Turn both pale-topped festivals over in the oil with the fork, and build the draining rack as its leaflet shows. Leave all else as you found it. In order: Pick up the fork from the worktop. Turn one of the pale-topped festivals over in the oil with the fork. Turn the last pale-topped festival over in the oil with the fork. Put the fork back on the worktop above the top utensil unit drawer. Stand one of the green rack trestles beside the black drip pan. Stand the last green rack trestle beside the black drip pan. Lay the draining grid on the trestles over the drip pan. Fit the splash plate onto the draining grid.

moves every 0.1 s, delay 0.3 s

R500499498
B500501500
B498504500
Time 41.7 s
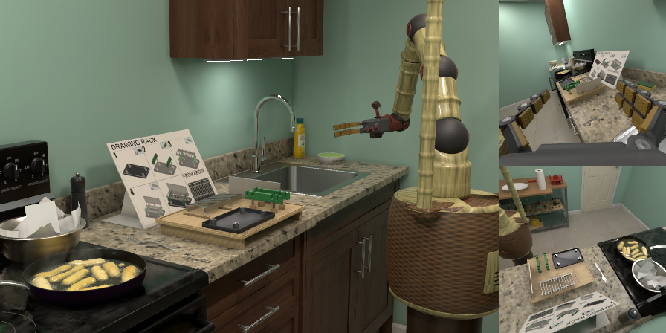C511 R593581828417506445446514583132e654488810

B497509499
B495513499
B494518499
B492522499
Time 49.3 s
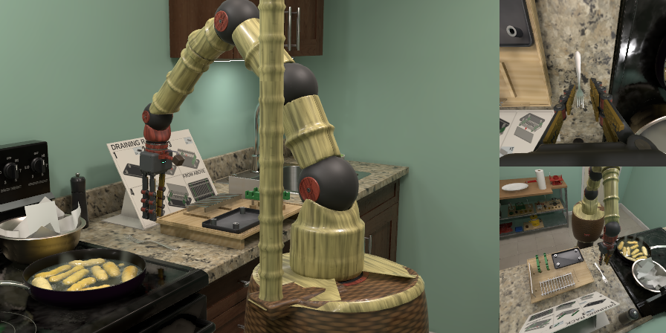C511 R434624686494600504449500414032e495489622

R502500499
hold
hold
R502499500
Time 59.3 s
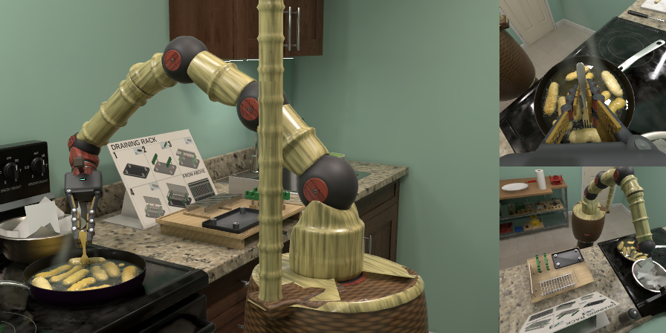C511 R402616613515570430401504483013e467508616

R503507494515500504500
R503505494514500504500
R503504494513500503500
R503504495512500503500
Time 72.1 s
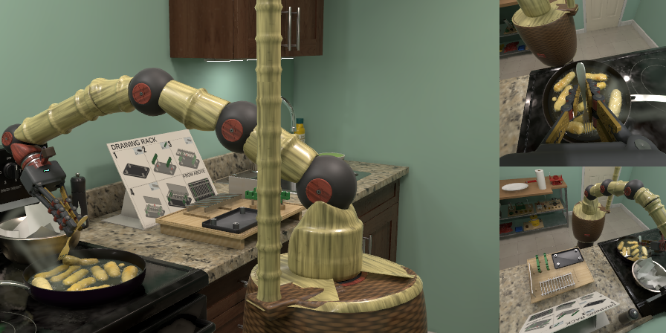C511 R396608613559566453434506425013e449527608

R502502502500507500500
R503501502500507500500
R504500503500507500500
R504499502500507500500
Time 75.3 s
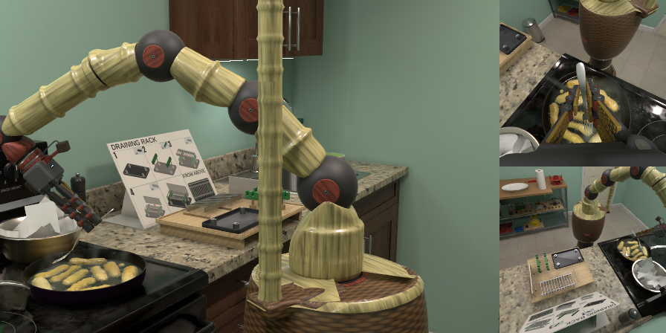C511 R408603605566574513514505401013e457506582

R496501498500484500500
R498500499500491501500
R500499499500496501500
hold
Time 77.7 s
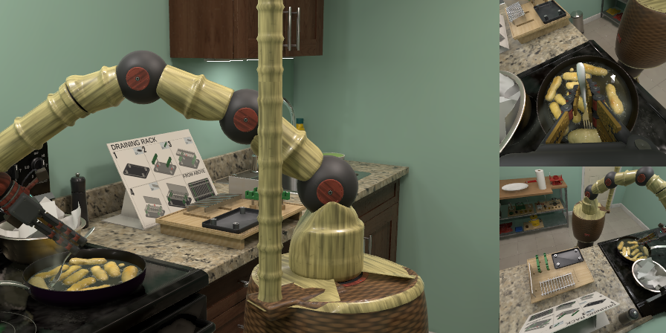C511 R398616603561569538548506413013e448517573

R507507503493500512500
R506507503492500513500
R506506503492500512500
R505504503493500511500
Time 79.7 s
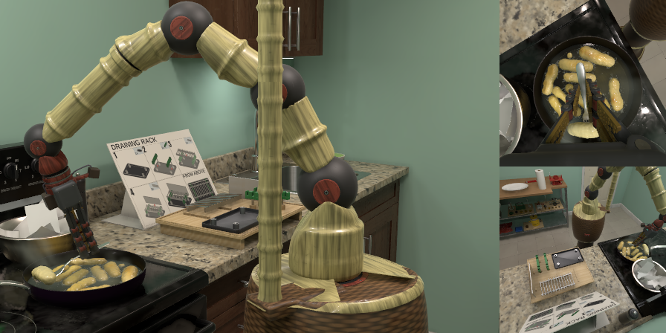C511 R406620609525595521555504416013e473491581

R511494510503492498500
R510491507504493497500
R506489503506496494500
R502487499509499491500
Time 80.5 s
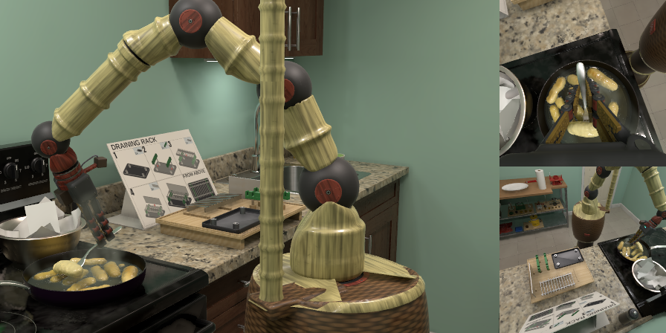C511 R411614614533587538569505428013e473491578

R493487489512500488500
R492487489512500489500
R493489490511500491500
R495491492508500493500
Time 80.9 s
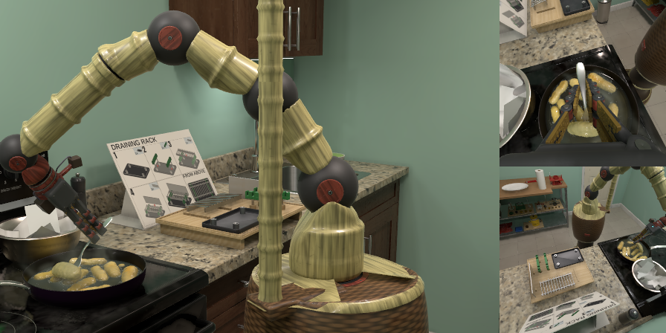C511 R407610610546572552570506429013e462500572

R498494495503500498500
R501497499498500503500
R503498501493500507500
R503498501490500509500
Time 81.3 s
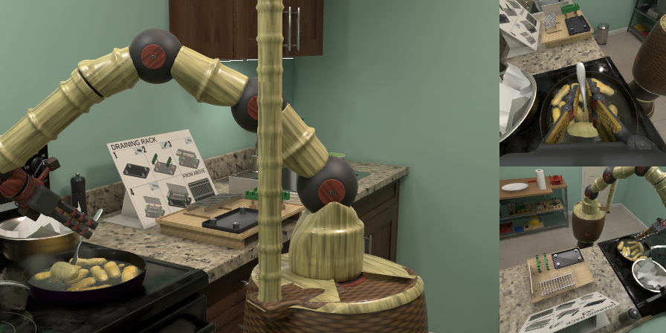C511 R404607606553561559571507430013e457507568

R501498500489500510500
R500499498490500509500
R500499498493500506500
hold
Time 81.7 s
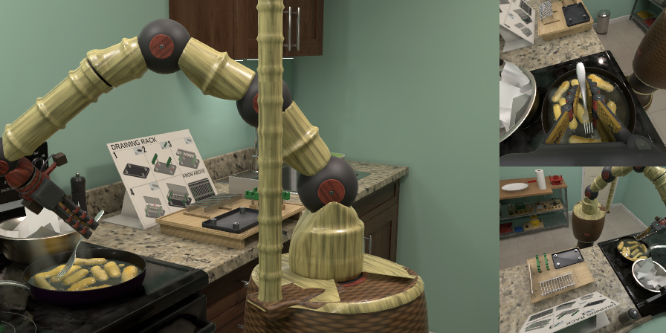C511 R405607607545573552570507429013e463499570

R501498500499500501500
hold
hold
hold
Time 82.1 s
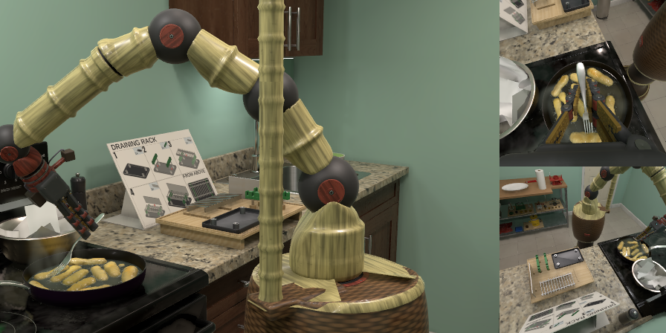C511 R404607606541578547570506429013e465497572

hold
R500499497503503497500
R498501495506505493500
R496503494508506491500
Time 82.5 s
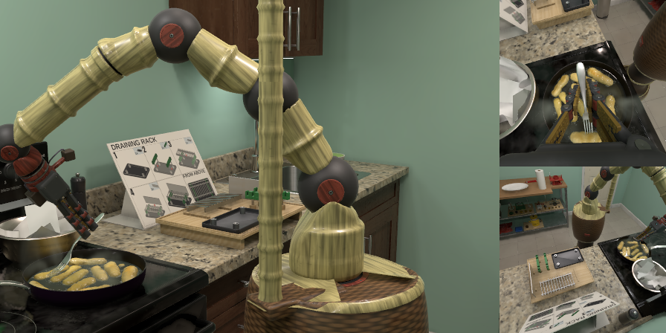C511 R404607606541578547570506428013e466496572

R496504494508505491500
R498506495506503493500
R500507496505502495500
R500508497
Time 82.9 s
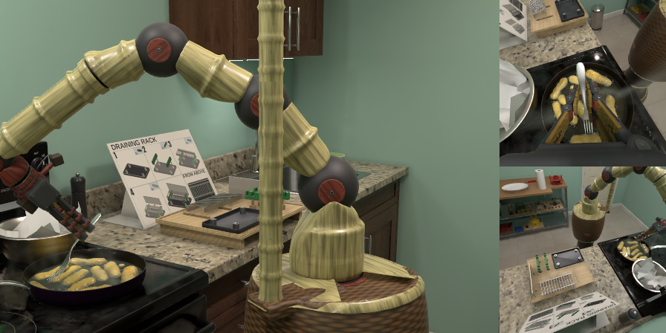C511 R402608604553569550565506424013e457506570

R499508497
R498508497
R498506497499500501500
R498504497498500503500
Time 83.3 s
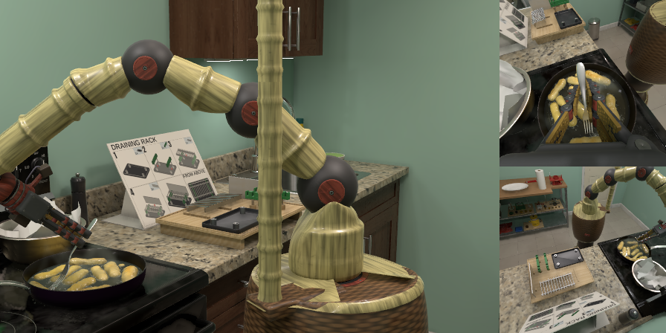C511 R401612603557564552564506423013e452512568

R498502497497500504500
R499502497496500504500
R499503498495500505500
R501505500494500508500
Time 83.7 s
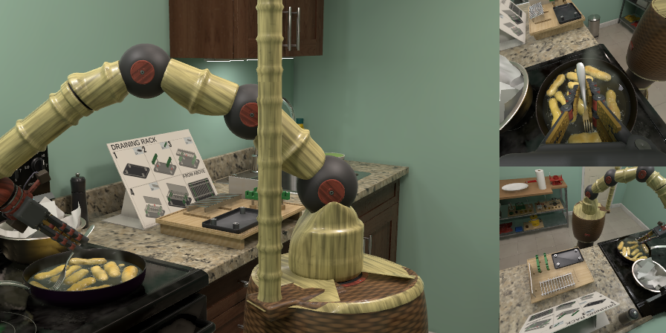C511 R399615602555567550563506423013e452513568

R504507502492500509500
R506505502492500509500
R505502502494500506500
R502495500501500499500
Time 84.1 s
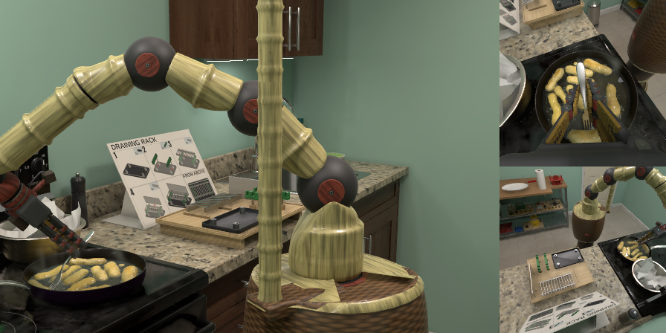C511 R399618602548576545563506423013e455508570

R499489498507500492500
R498487496510500489500
R499487498510500489500
R503487501509500491500
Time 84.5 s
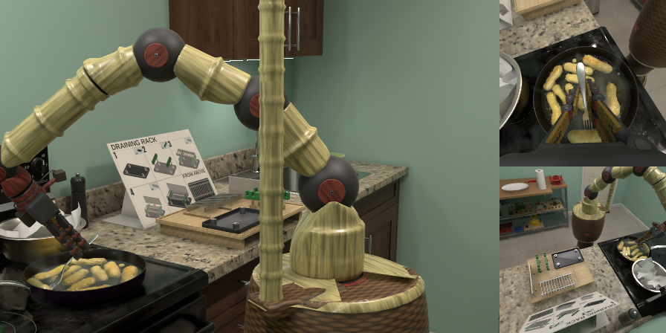C511 R400617602548576544563505423013e456508570

R507486503506500494500
R510484506501500499500
R511484508497499504500
R510486508494498507500
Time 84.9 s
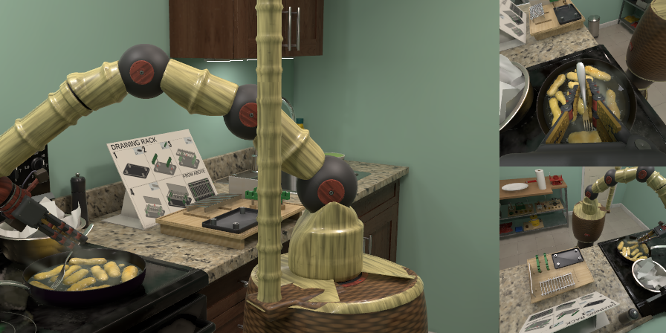C511 R400613602557563552564506423013e451514568

R509490507492497508500
R506493505492496508500
R504495503493495507500
R503496501495496505500
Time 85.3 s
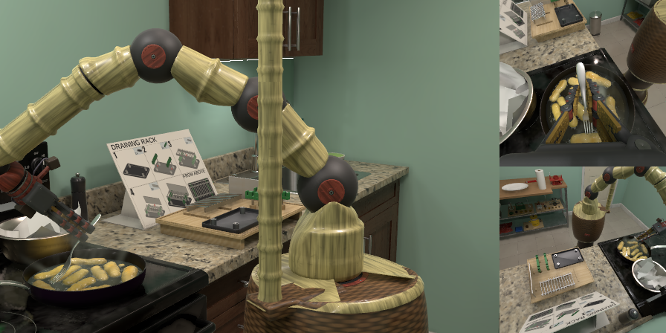C511 R404608605550571549565506425013e459503571

hold
hold
hold
hold
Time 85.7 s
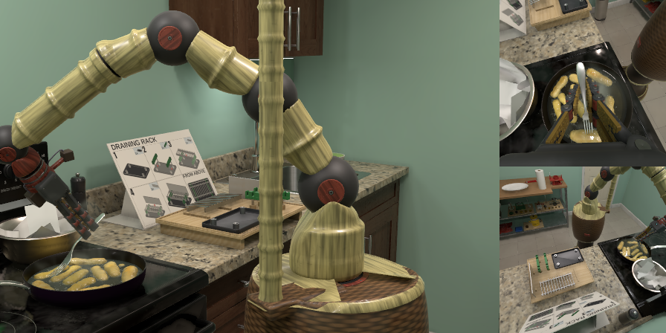C511 R404607606542578546569505428013e465497572

hold
hold
R502498500
R502496501
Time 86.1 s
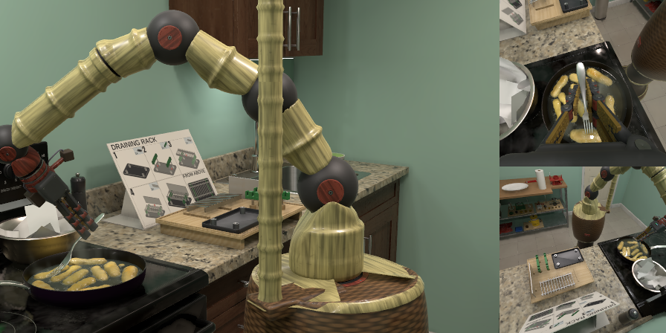C511 R404607606543578546569505427013e465497572

R503486503499501501500
R505475508498504503500
R511470522494510507500
R518473536491516510500
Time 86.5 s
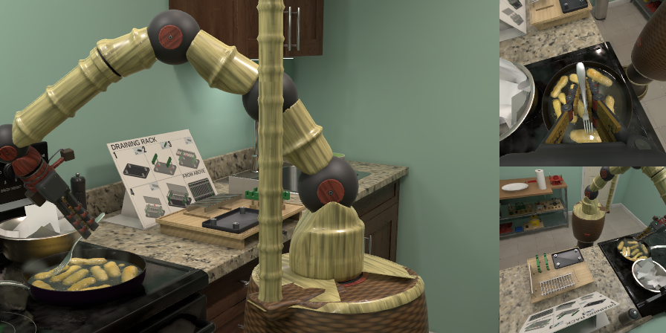C511 R405605607543578546568505427013e466496572

R521480545490520513500
R521488547490522514500
R521495547492522515500
R521499547494522515500
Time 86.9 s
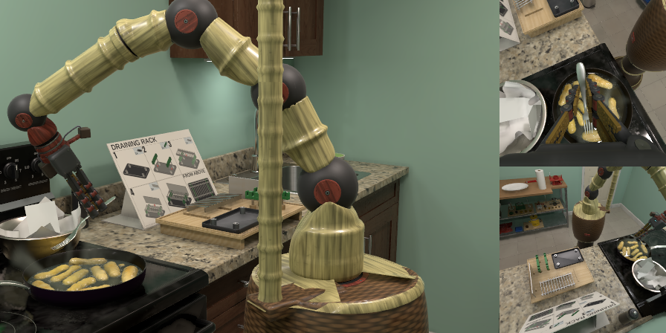C511 R411596620539588528551505414013e477487583

R522503548495522515500
R522506548496522514500
R522510548498522513500
R521513547500521512500
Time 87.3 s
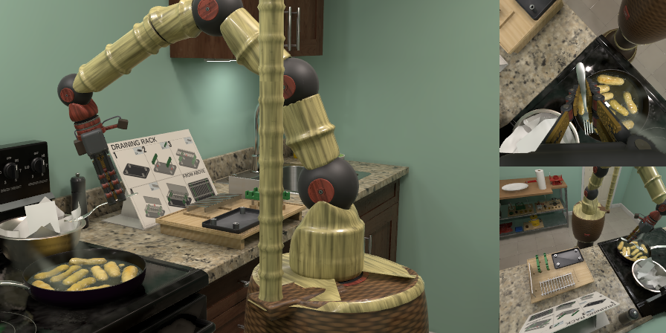C511 R419596640524597508520503402013e489482595

R520515546501521511500
R520519545501520510500
R520522544502520509500
R520524543502519508500
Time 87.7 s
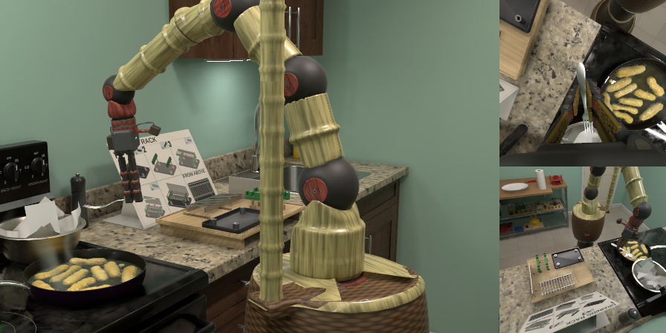C511 R428602660508600500488501401013e497481605

R519528539502518506500
R516531534502516505500
R512531526502512503500
R509530517501508502500
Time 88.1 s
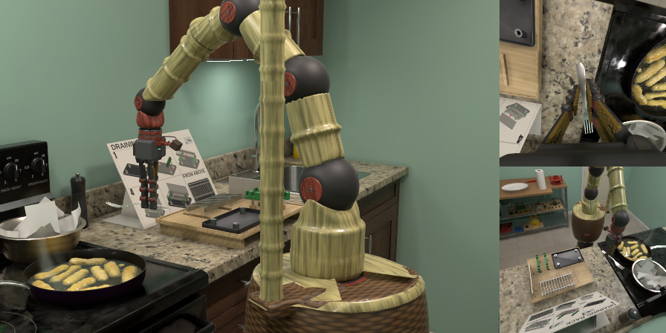C511 R436613678497600501461500408013e500485614

R505530508501504501500
R502531502
R501528499
R501522499
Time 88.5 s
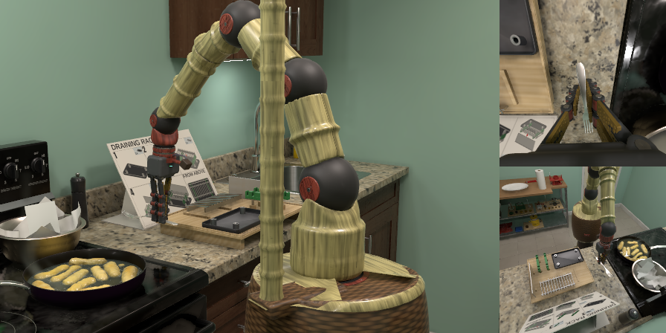C511 R439626686494600503449499414013e498491622

R502516499
R502512499
R502509500
R501508500
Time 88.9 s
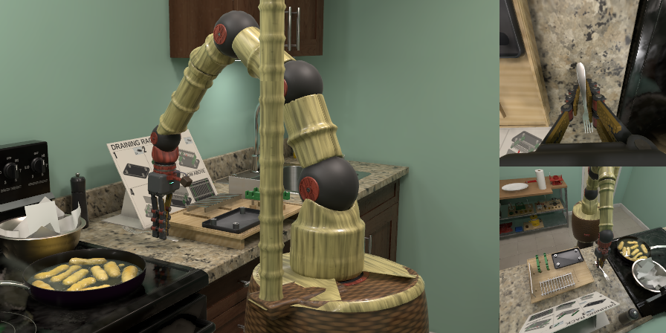C511 R439637686494600503449500414013e495496626

R501505500
hold
hold
hold
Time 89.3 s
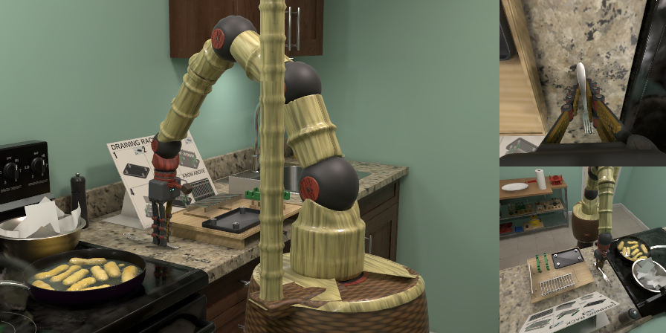C511 R439641686494600503449500414013e493498627

R501498499500500500523
hold
R501498500
hold
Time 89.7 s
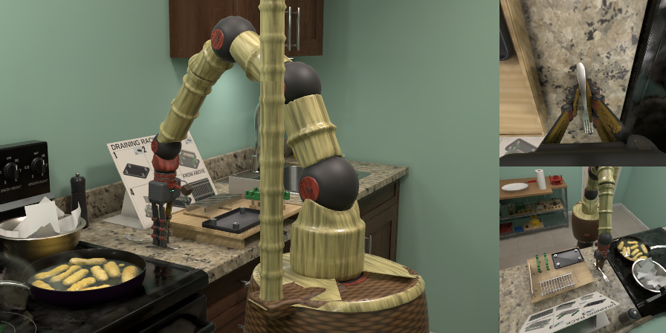C511 R439641686494600503449500414013e493498627

hold
hold
hold
hold
